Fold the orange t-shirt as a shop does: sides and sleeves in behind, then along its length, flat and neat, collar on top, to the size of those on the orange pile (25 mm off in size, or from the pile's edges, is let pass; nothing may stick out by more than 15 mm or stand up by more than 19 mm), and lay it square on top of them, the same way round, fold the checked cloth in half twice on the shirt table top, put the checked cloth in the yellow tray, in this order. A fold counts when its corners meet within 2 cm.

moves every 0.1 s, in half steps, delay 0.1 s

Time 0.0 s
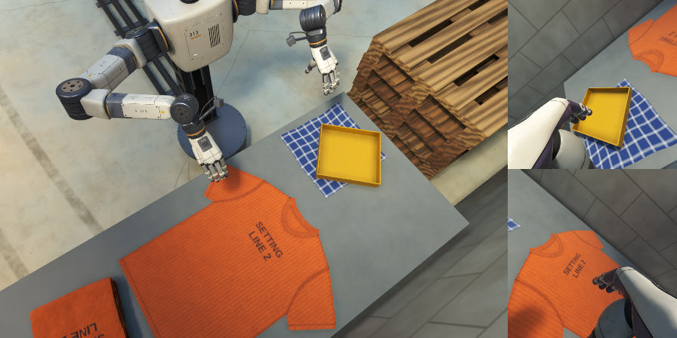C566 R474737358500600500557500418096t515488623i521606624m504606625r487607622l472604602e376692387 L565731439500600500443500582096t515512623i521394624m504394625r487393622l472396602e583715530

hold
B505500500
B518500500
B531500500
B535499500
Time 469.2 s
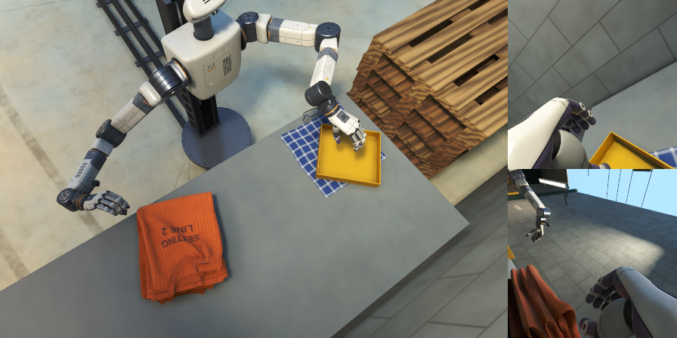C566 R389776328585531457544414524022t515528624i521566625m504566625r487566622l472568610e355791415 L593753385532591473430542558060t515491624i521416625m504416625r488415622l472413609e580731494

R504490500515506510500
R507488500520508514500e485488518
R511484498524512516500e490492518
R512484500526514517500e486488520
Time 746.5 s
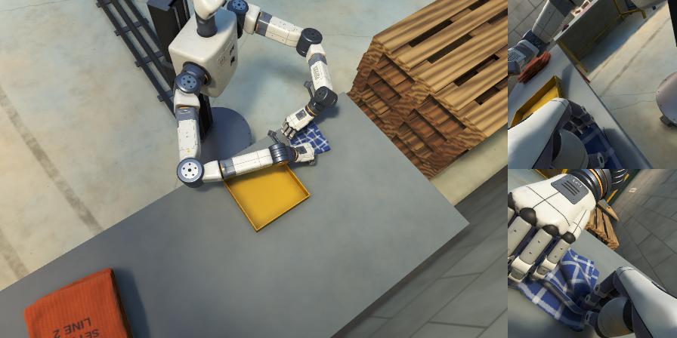C566 R561796393521597509588477542000t515540624i523551626m504544624r488547622l472549609e451760357 L547797426490599495590511543036t516479624i521427625m504428625r487426622l471428610e568758515

R495502496502500492500 L484498493497500506500e499502498
R492502495504500491500 L484498493497500506500t500499500l501497500
R492500495506500490500 L486496492497500506500
R495500496505500492500 L486494492
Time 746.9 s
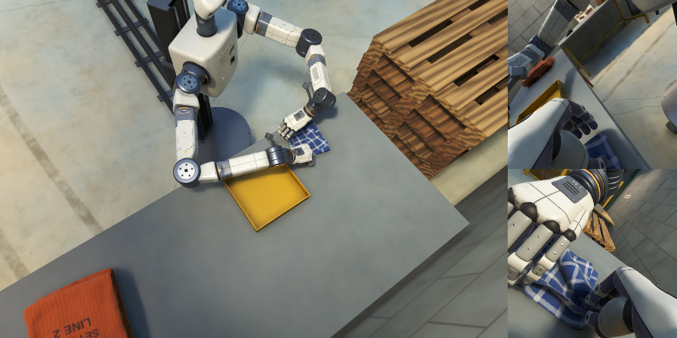C566 R559796392526596512587471541000t515540624i523552626m504544624r488547622l472549609e448760357 L544796424486599493589516542041t515481624i521425625m504425626r487425621l472423609e568759515

R498502497501498495500 L484492493
R498502497502498496500 L485492495
R496502498502500496500 L487492494
L490490494
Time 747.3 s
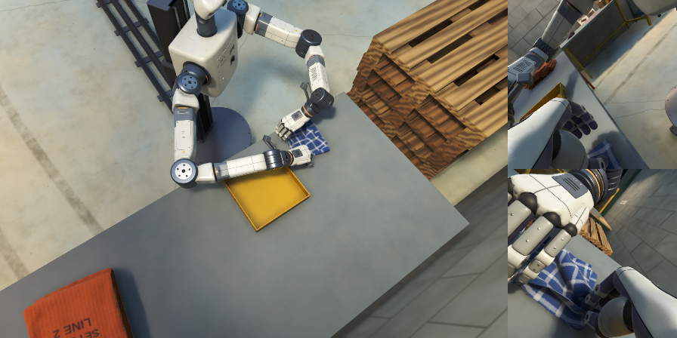C566 R559796391530594514585467541000t515540624i523552626m504544624r488547622l472549609e445761357 L541795423484598493589517542040t515481624i521425625m504425626r487425621l473423609e567759514

R500500500501500497500 L490488494
L494486497501500497500
R500500500 L495484499
L497482499501500497500
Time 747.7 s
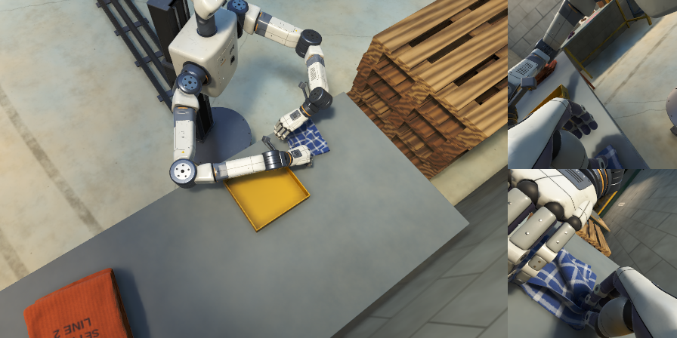C566 R559796391531594514585466541000t515540624i523552626m504544624r488547622l472549609e444761357 L540792422485599493589516542040t515481624i521425625m504425626r487425621l473423609e567758513

L497482499501500497500
L497484499
L497488499502500499500
L497490499502500499500
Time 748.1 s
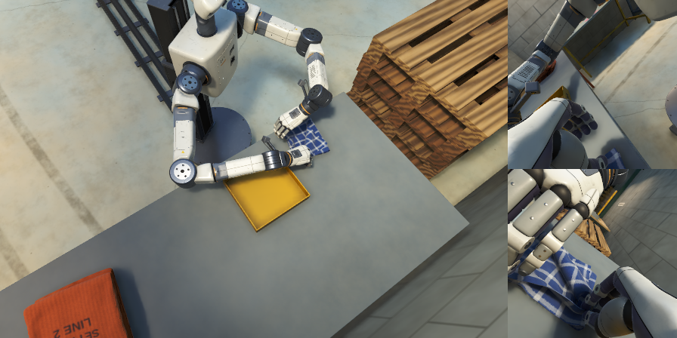C566 R559796391531594515585466541000t515540624i523552626m504544624r488547622l472549609e444761357 L539789422487599493589515542040t515481624i521425625m504425626r487425621l473423609e567756512

L499492498
hold
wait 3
R504500502 L502500503500498500500 B500500498
R509500507500498500500 L506500506 B500500496
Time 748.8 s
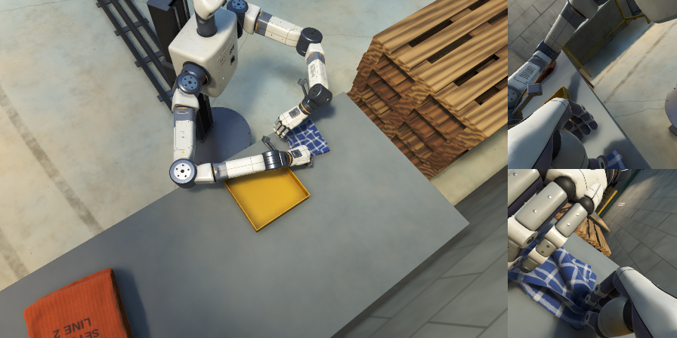C566 R559796391531594515585466541000t515540624i523552626m504544624r488547622l472549609e444761357 L539788422487599494589514543040t515481624i521425625m504425626r487425621l473423609e567754512

R511500510 L510500508500498500500 B500500493
R513500513500496500500 L511502510500496500500 B500500491
R516500516500496500500 L511500514500494500500 B500500489
R521500520500494500500 L513500518500494500500 B500500488
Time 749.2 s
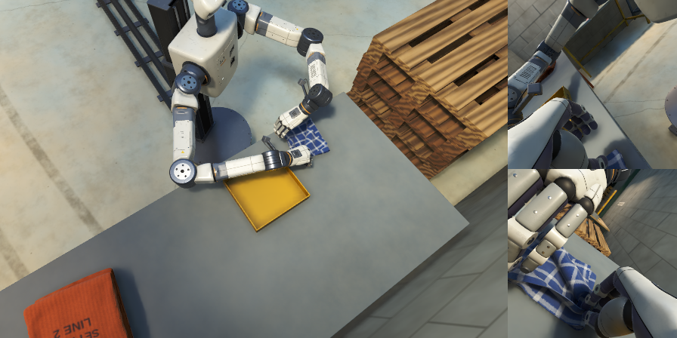C566 R559796391531594514585466541000t515540624i523552626m504544624r488547622l472549609e444762357 L539788422487599494589514543040t515481624i521425625m504425626r487425621l473423609e568755512

R523500523500494500500 L517500520500494500500 B500500486
R526500529500492500500 L519502521500494500500e511492531 B500500483
R529500529500492500500 L520500523500492500500e512492532 B500500482
R530500531500492500500 L522498526500492500500 B500500481
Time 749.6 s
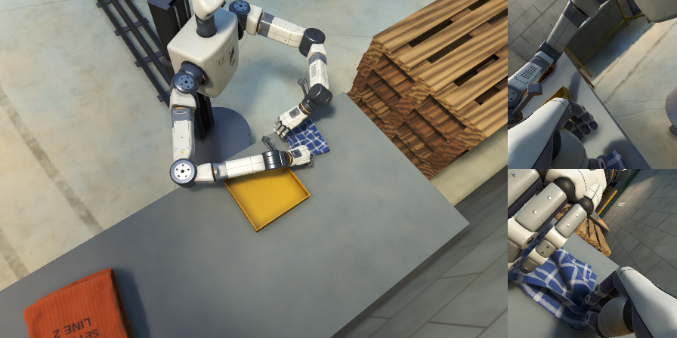C566 R559796391531594515585466541000t515540624i523552626m504544624r488547622l472549609e444764358 L539788422487599494589514543040t515481624i521425625m504425626r487425621l473423609e571755512

R534500533500492500500 L523500528500492500500 B500500480
R535500535500492500500e545502506 L524500530500490500500 B500500478
R536500537500490500500e545500506 L524500530500490500500 B500500477
R536500537500490500500 L526500531500490500500 B500500477
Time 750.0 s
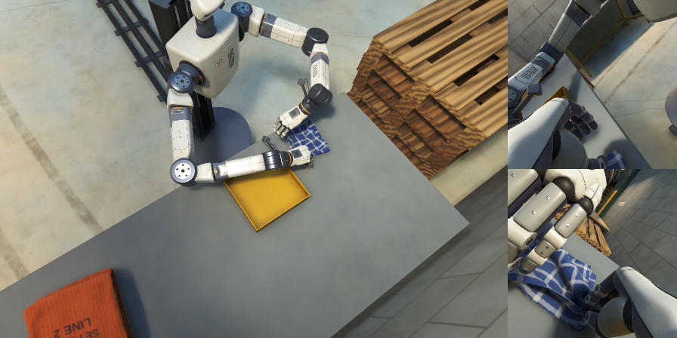C566 R559796391531594515585466541000t515540624i523552626m504544624r488547622l472549609e444765360 L539788422487599494589514543040t515481624i521425625m504425626r487425621l473423609e574755512

R537500539500490500500 L527500533500490500500 B500500477
R538502540500490500500 L527500533500490500500 B500500476
R538500540500490500500 L528500532500490500500 B500500475
R537500539500490500500 L527500533502490499500 B500500476
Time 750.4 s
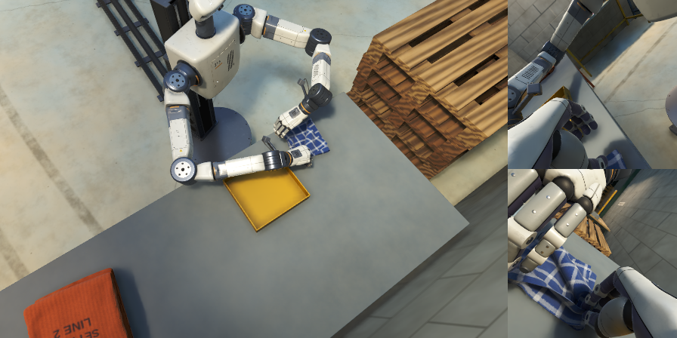C566 R559796391531594515585466541000t515540624i523552626m504544624r488547622l472549609e444766362 L539788422487599494589514543040t515481624i521425625m504425626r487425621l473423609e577755512

R539500538500490500500 L527500533502490499500 B500500477
R539500538500490500500 L526500531500490500500e510496541 B500500477
R536500537500490500500 L524500530500492500500e510492541 B500500478
R532500535500490500500 L523500528500492500500 B500500479
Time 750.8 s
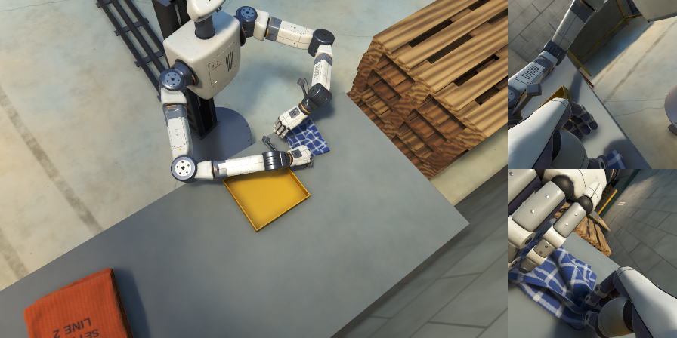C566 R559796391531594515585466541000t515540624i523552626m504544624r488547622l472549609e444767364 L539788422488599494589513543040t515481624i521425625m504425626r487425621l473423609e581755511

R530500531500492500500 L522500526500492500500 B500500480
R529500529499492498500 L522500526500492500500 B500500481
R528500528499494498500 L520500523500492500500 B500500483
R525500527500494500500 L517500520501492502500 B500500485
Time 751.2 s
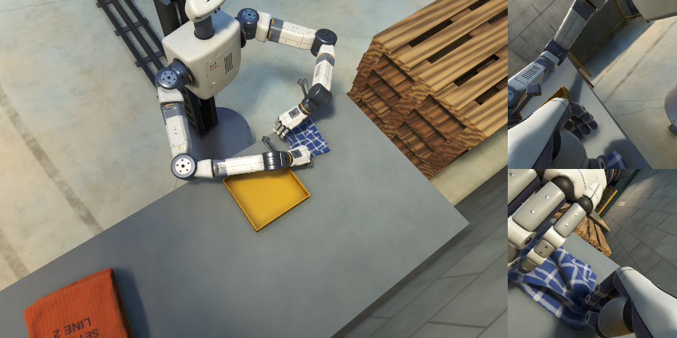C566 R559796391531594514585466541000t515540624i523552626m504544624r488547622l472549609e444768367 L539788422488599494590513543040t515481624i521425625m504425626r487425621l473423609e583755511

R520500523500494500500e526494505 L516500519501494502500 B500500487
R518500519 L514500515500496500500 B500500488
R515500514500496500500 L511500514500496500500 B500500490
R512500512 L506500510 B500500492
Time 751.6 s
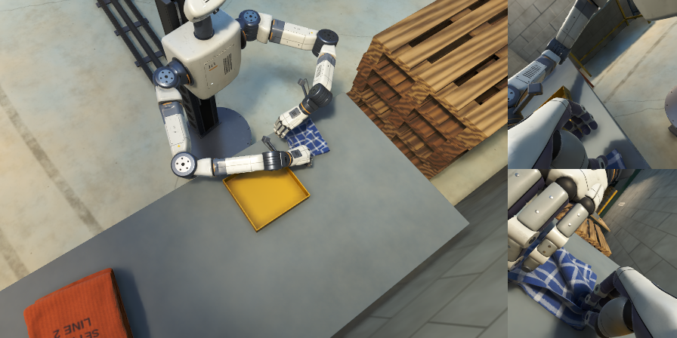C566 R559797391531594514585466541000t515540624i523552626m504544624r488547622l472549609e443768368 L539788422487599494589514543040t515481624i521425625m504425626r487425621l473423609e585755510

R510500508500498500500 L507500508500498500500 B500500495
B500500497
hold
L500500500
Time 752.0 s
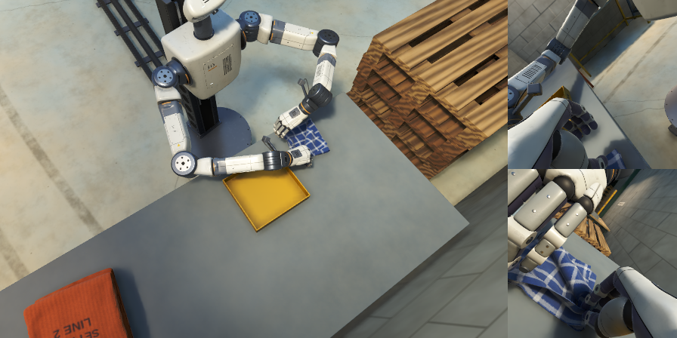C566 R559796391531594514585466541000t515540624i523552626m504544624r488547622l472549609e444768369 L539788422487599494589514543040t515481624i521425625m504425626r487425621l473423609e585755510

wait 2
L507498500498500501500
L515494503499500503500
L526490505499500505500
L535488507497502506500
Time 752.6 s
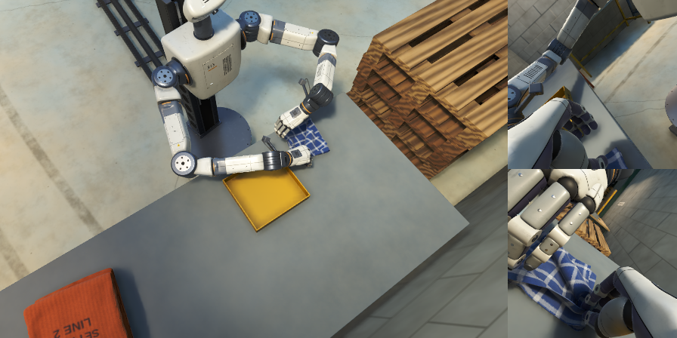C566 R559796391531594514585466541000t515540624i523552626m504544624r488547622l472549609e444768369 L540787422487599494589515543040t515481624i521425625m504425626r487425621l473423609e585755511

L543488510494502510500
L552488509494502510500
L557488510495502512500
L558490508494502513500
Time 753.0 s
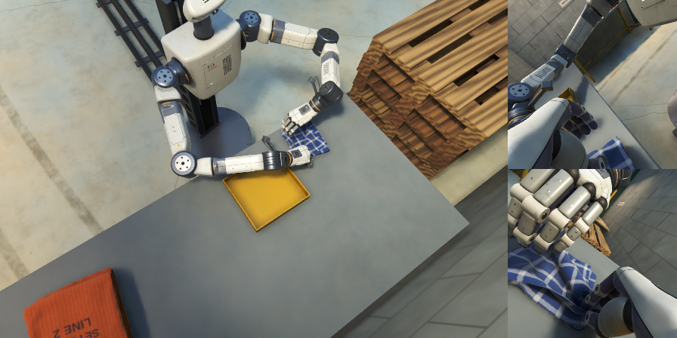C566 R559796391531594514585466541000t515540624i523552626m504544624r488547622l472549609e444768369 L548785424480598491589522541040t515481624i521425625m504425626r487425621l473423609e586757514

L558494508493500516500
L559500505493500516500e500508507
L558506503495500515500
L555514502495500515500
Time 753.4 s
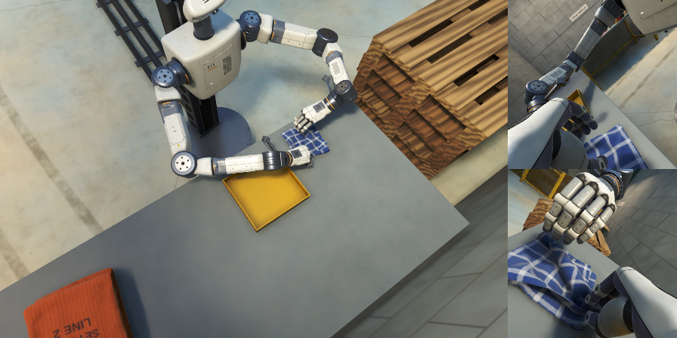C566 R559796391531594514585466541000t515540624i523552626m504544624r488547622l472549609e444768369 L560783425470594486586533539040t515481624i521425625m504425626r487425621l473423609e586759517

L541522503495500512500
L530528503495500508500
L515526503498500504500
L505522501
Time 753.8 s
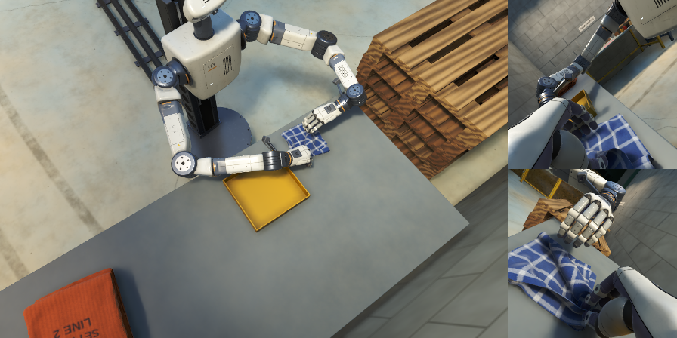C566 R559796391531594514585466541000t515540624i523552626m504544624r488547622l472549609e444768369 L569787426462591483583541538040t515481624i521425625m504425626r487425621l473423609e585762516

L500512500
L500506500500500500500
hold
L500500500
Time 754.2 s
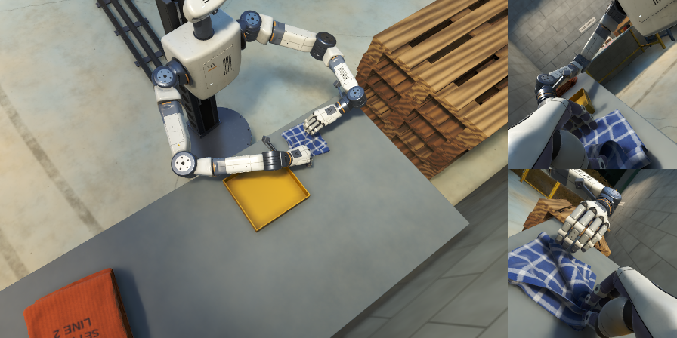C566 R559796391531594514585466541000t515540624i523552626m504544624r488547622l472549609e444768369 L569790426462591482583542538040t515481624i521425625m504425626r487425621l473423609e585764516

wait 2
L497500499
L495502499
L493506500
L490506499
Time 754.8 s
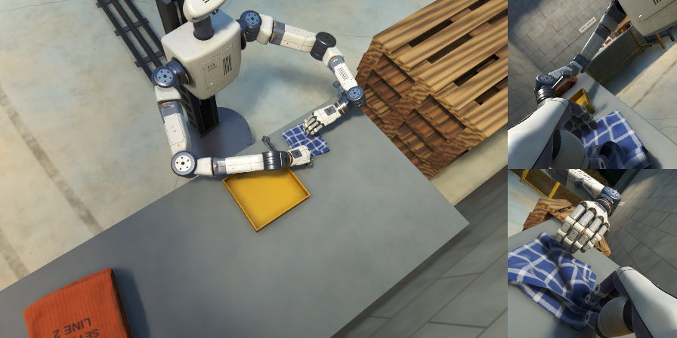C566 R559796391531594514585466541000t515540624i523552626m504544624r488547622l472549609e444768369 L569790426462591482583542538040t515481624i521425625m504425626r487425621l473423609e585764516

L487506498
L486506496
L485506495
L486504492
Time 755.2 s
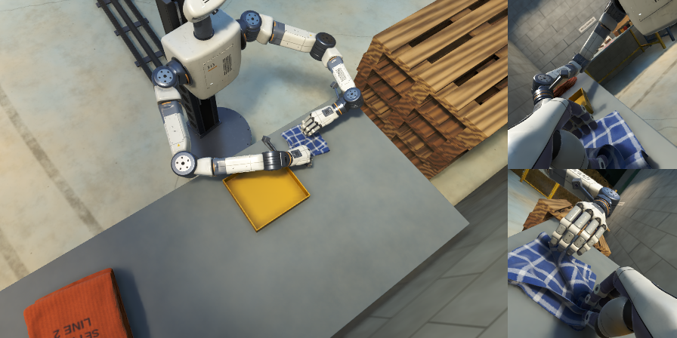C566 R559796391531594514585466541000t515540624i523552626m504544624r488547622l472549609e444768369 L566791425462591482583542538040t515481624i521425625m504425626r487425621l473423609e584765517

L488502491
L491502489
L495502487
L501502486e499494487
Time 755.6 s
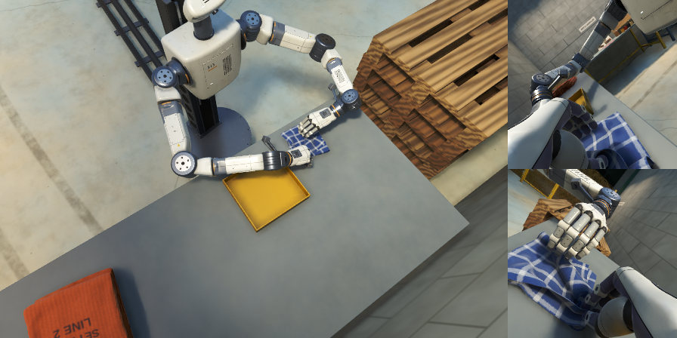C566 R559796391531594514585466541000t515540624i523552626m504544624r488547622l472549609e444768369 L564792423462591482582542538040t515481624i521425625m504425626r487425621l473423609e584766515

L506500487
L509500488
L509500488
L511500487
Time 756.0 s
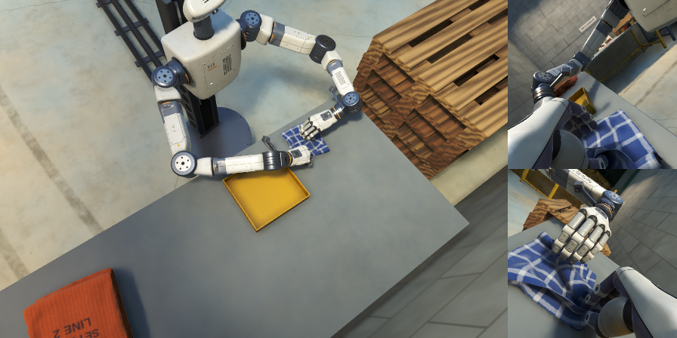C566 R559796391531594514585466541000t515540624i523552626m504544624r488547622l472549609e444768369 L565792421462591483582542538040t515481624i521425625m504425626r487425621l473423609e584765512

L512498488
L512500488
L512500488
L512500488
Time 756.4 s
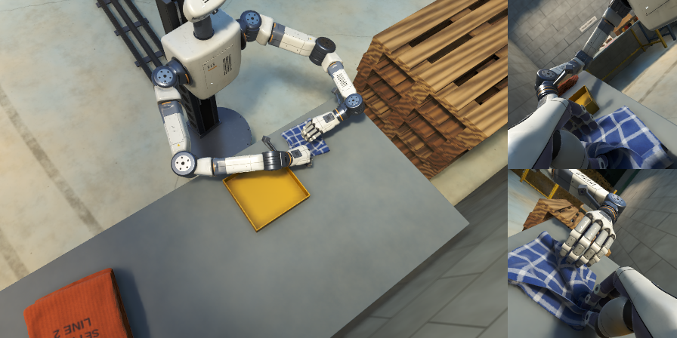C566 R559796391531594514585466541000t515540624i523552626m504544624r488547622l472549609e444768369 L567792418462591482582542538040t515481624i521425625m504425626r487425621l473423609e583765509

L512498488
L512500488
L510500489
L510500489
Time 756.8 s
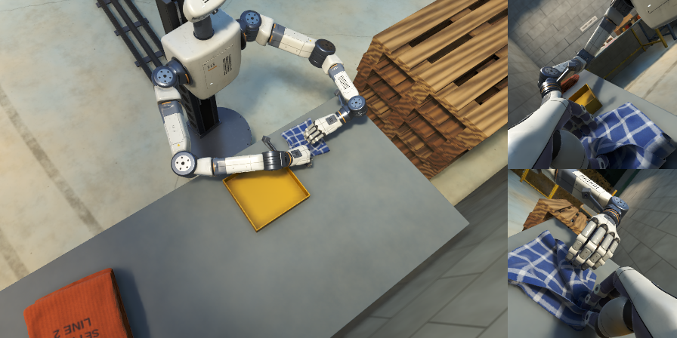C566 R559796391531594514585466541000t515540624i523552626m504544624r488547622l472549609e444768369 L570792416461591483582542538040t515481624i521425625m504425626r487425621l473423609e583764506

L512498488
L512498488
L512498488
L511500491
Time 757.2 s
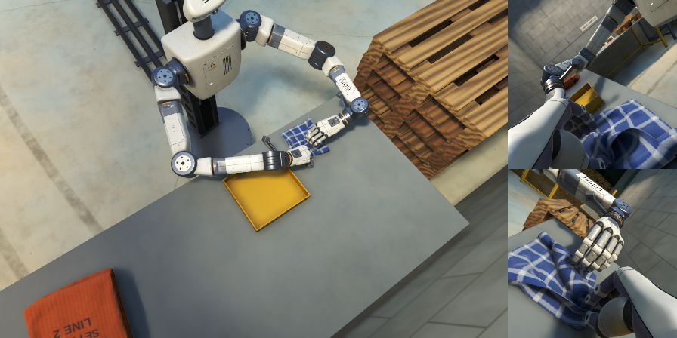C566 R559796391531594514585466541000t515540624i523552626m504544624r488547622l472549609e444768369 L572792414462591483582542538040t515481624i521425625m504425626r487425621l473423609e582764502

L509500492
L508500493
L506500494
L502500496
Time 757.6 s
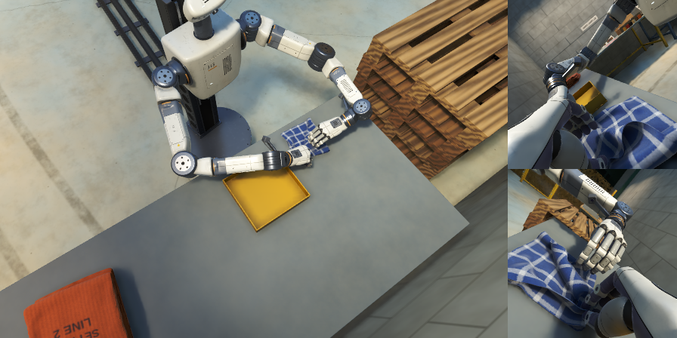C566 R559796391531594514585466541000t515540624i523552626m504544624r488547622l472549609e444768369 L574792412462591482582542538040t515481624i521425625m504425626r487425621l473423609e581763499

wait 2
L503500501
L505500501
L506500503
L506500503
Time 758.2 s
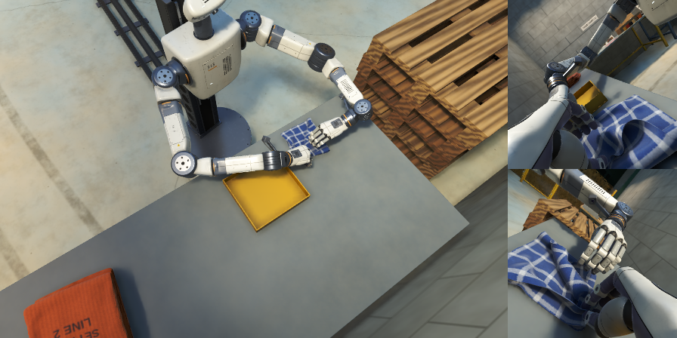C566 R559796391531594514585466541000t515540624i523552626m504544624r488547622l472549609e444768369 L575792412462591482582542538040t515481624i521425625m504425626r487425621l473423609e581763499

L510500506
L513500506
L515500505
L515502505
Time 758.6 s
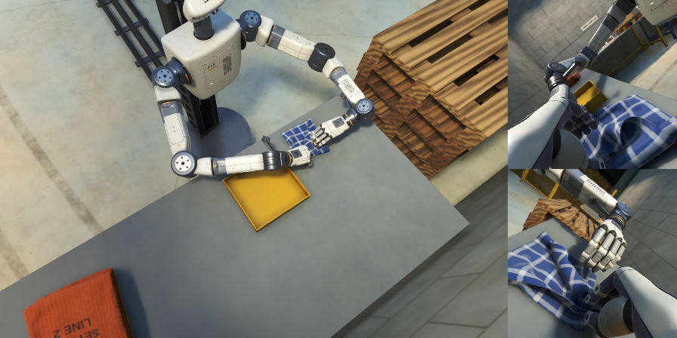C566 R559796391531594514585466541000t515540624i523552626m504544624r488547622l472549609e444768369 L577792413462591482582542538040t515481624i521425625m504425626r487425621l473423609e581763499

L515502505
L515502505
L514502504
L514504504
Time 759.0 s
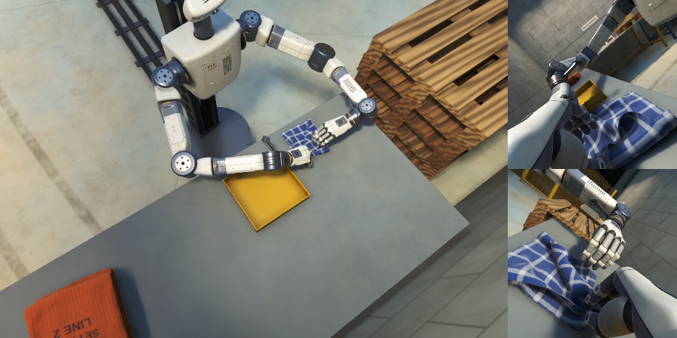C566 R559796391531594514585466541000t515540624i523552626m504544624r488547622l472549609e444768369 L580792414462591482582542538040t515481624i521425625m504425626r487425621l473423609e581762498

L514504504e500492496
L515504503e500488493
L514504501e498494489
L513506499
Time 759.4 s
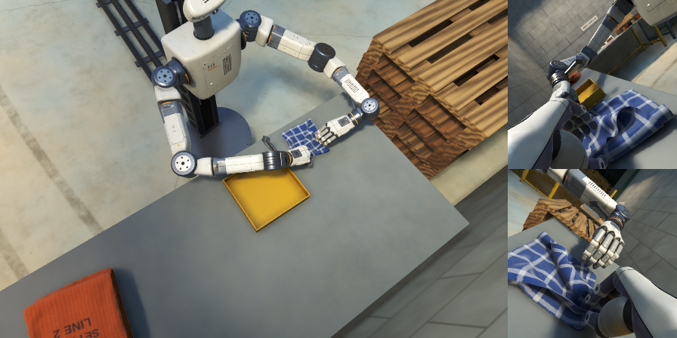C566 R559796391531594514585466541000t515540624i523552626m504544624r488547622l472549609e444768369 L583793415462591482582542538040t515481624i521425625m504425626r487425621l473423609e581761497

L512506500
L510504501
L509502499
hold
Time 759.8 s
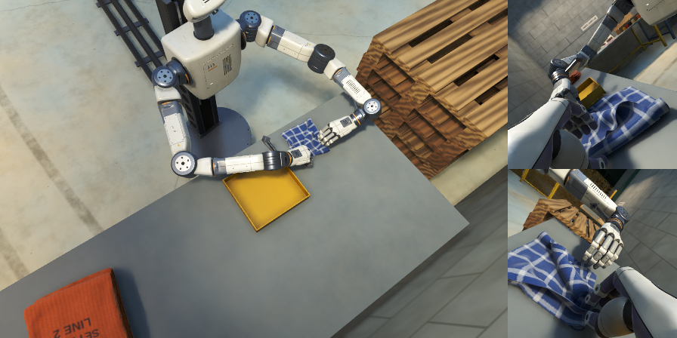C566 R559796391531594514585466541000t515540624i523552626m504544624r488547622l472549609e444768369 L585794415462591482582542538040t515481624i521425625m504425626r487425621l473423609e580761495

L503500501
hold
hold
hold
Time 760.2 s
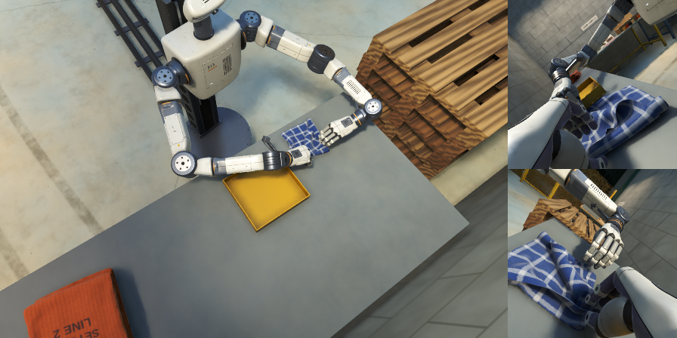C566 R559796391531594514585466541000t515540624i523552626m504544624r488547622l472549609e444768369 L586794415462591482582542538040t515481624i521425625m504425626r487425621l473423609e580761494

L499500498
L498500497
L497500495
L494500494499500503500
L494500494
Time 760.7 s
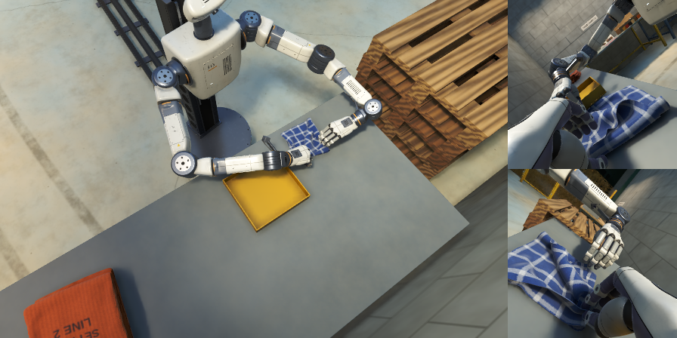C566 R559796391531594514585466541000t515540624i523552626m504544624r488547622l472549609e444768369 L585794414462591482582542538040t515481624i521425625m504425626r487425621l473423609e580761494

L493502492499500503500
L492500491
L492500491499500503500
L493500492
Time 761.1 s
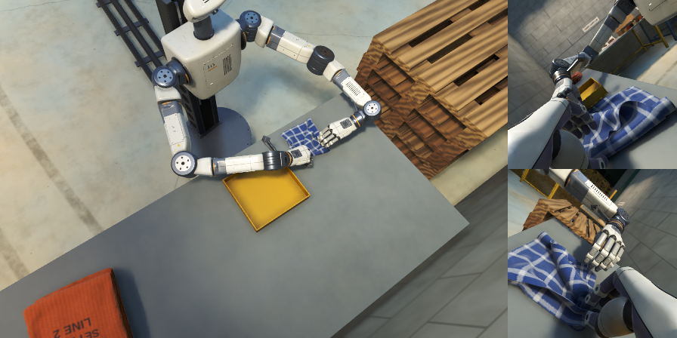C566 R559796391531594514585466541000t515540624i523552626m504544624r488547622l472549609e444768369 L584794413460590482582544537040t515481624i521425625m504425626r487425621l473423609e579761493

L491500493499500503500
L491500493
L491498493497500502500
L490498494
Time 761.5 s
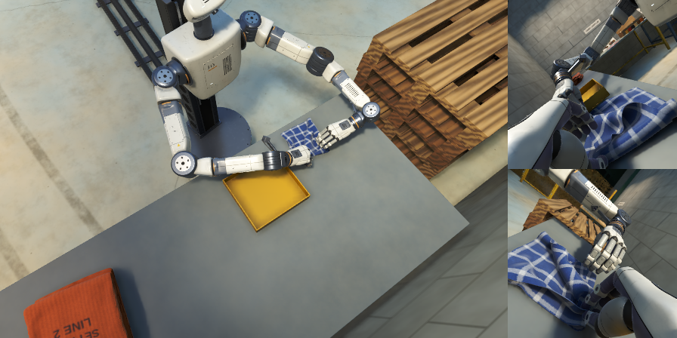C566 R559796391531594514585466541000t515540624i523552626m504544624r488547622l472549609e444768369 L582794411458589482581545537040t515481624i521425625m504425626r487425621l473423609e579762492

L490498494499500503500
L491498496
L489498497
L489498497
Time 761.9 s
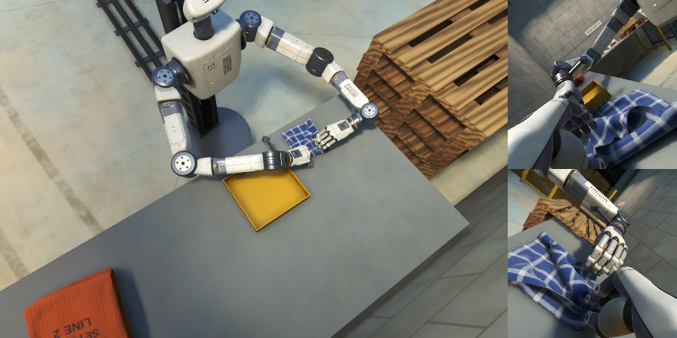C566 R559796391531594514585466541000t515540624i523552626m504544624r488547622l472549609e444768369 L580793410457588481580547537040t515481624i521425625m504425626r487425621l473423609e578762492

L489498497
L491498496
L494498497
L495498499
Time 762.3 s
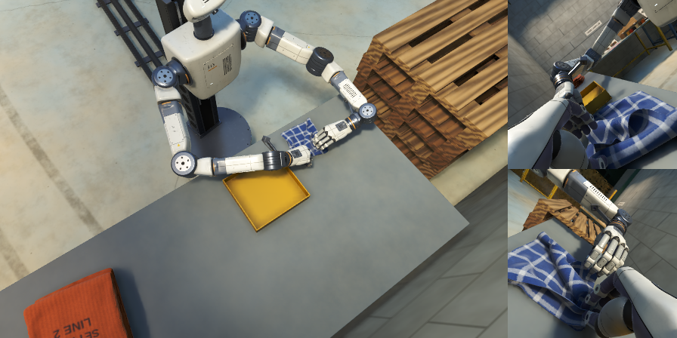C566 R559796391531594514585466541000t515540624i523552626m504544624r488547622l472549609e444768369 L578793409457588481580547537040t515481624i521425625m504425626r487425621l473423609e579763493

L495498499
hold
hold
hold
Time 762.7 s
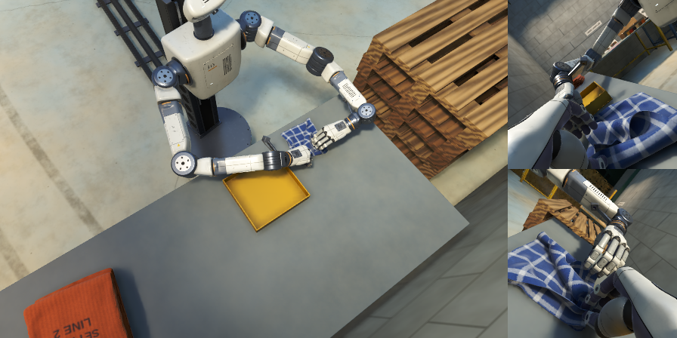C566 R559796391531594514585466541000t515540624i523552626m504544624r488547622l472549609e444768369 L577792409457588481580547537040t515481624i521425625m504425626r487425621l473423609e579763493

L500500500501500495500t500495500i500505500m500506500r500505500l500505500
L499502503505500488500
L498500504507500484500i500505500m500506500l500505500
L498500504507498484500t500496500i500505500m500506500r500505500l500505500e510482513
L499502503505498485500t500497500i500505500m500506500l500505500
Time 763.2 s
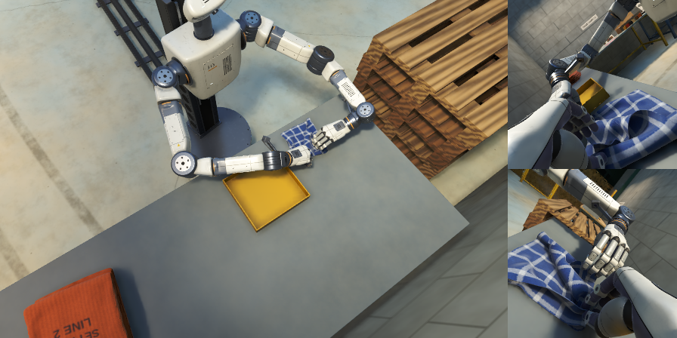C566 R559796391531594514585466541000t515540624i523552626m504544624r488547622l472549609e444768369 L577793409463591483583540538031t515476624i521430625m504431626r487430621l473427609e580762494

L499502503505500485500t500496500i500505500m500506500r500505500l500505500
Lt500496500i500505500m500506499r500505500l500505500
Lt500496500i500505500m500506500r500505500l500505500
Lt500496500i500505500m500506500r500505500l500505500
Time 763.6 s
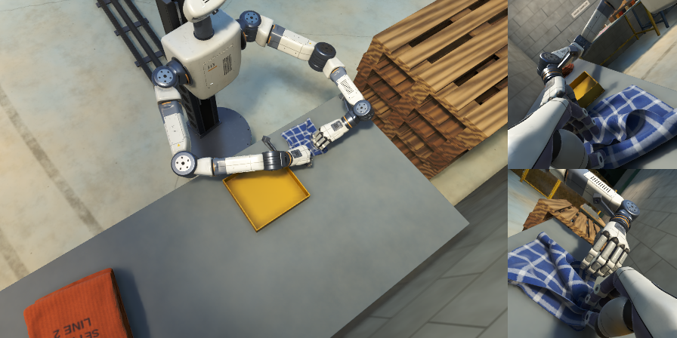C566 R559796391531594514585466541000t515540624i523552626m504544624r488547622l472549609e444768369 L577793410472595487587531539021t515473624i521436625m504438626r487435621l473433609e581759496

Lt500496500i500505500m500505500r500505500l500505500
Lt500496500i500505500m500506500r500505500l500505500
Lt500496500i500505500m500506500r500505500l500505500
Lt500495500i500505500m500505500r500505500l500505500
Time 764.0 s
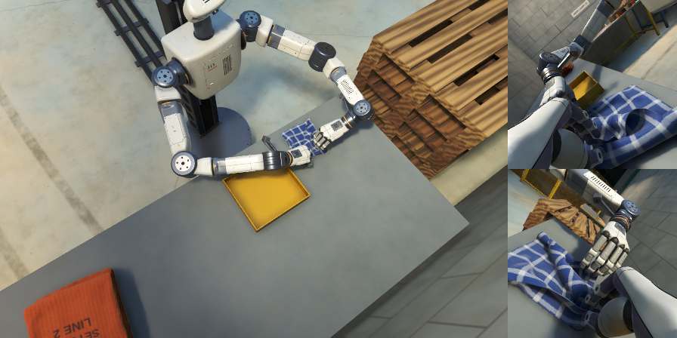C566 R559796391531594514585466541000t515540624i523552626m504544624r488547622l472549609e444768369 L577793410472595487586531539010t515468624i521442626m504445626r487442621l473440609e581759496

Lt500495500i500506500m500506500r500505500l500505500
Lt500495500i500506500m500505500r500505500l500505500
Lt500495500i500506499r500505500l500505500
Lt500495500i500505498m500502499r500505500l500505500
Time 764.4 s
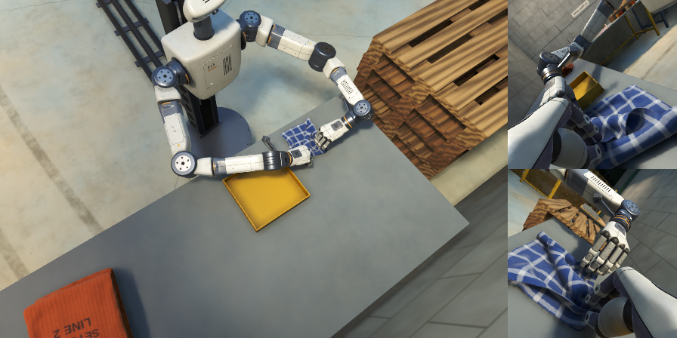C566 R559796391531594514585466541000t515540624i523552626m504544624r488547622l472549609e444768369 L577793410472595487586531539000t515463625i521448626m504452626r487448622l473446609e581759496

Lt500493500r500504500l500504500
Lt500492499
Lt500492498m500503499
Lt501486495i499508498m500505498
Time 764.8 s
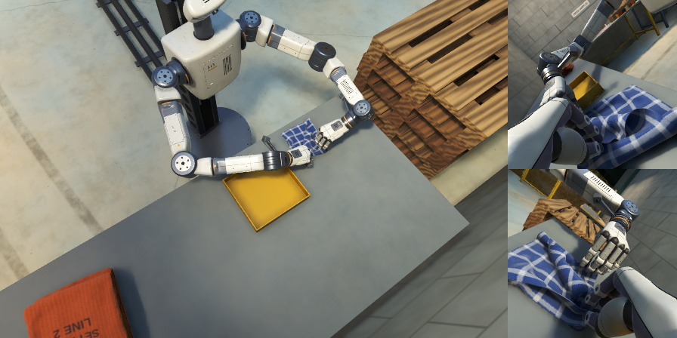C566 R559796391531594514585466541000t515540624i523552626m504544624r488547622l472549609e444768369 L577793410472595487586531539000t515461626i522449625m504452626r487453622l473451609e581759496

Lt502480492i498511496m501507497
Lt502480492i498512496
hold
hold
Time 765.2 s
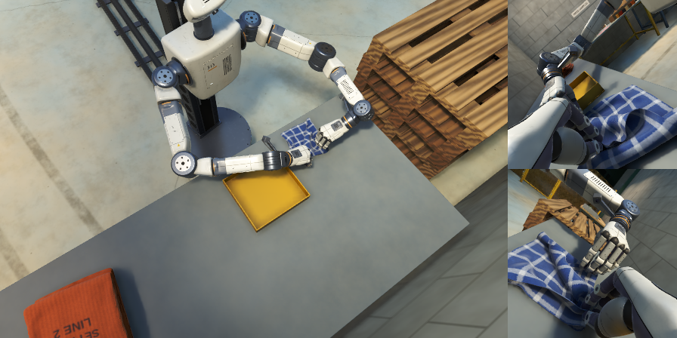C566 R559796391531594514585466541000t515540624i523552626m504544624r488547622l472549609e444768369 L577793410472595487586531539000t515459625i521450626m504453626r487453622l473451609e581759496

Lt502481492m500505497
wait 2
L498496501502500499500
L498490501501502497500
L498484501502504496500
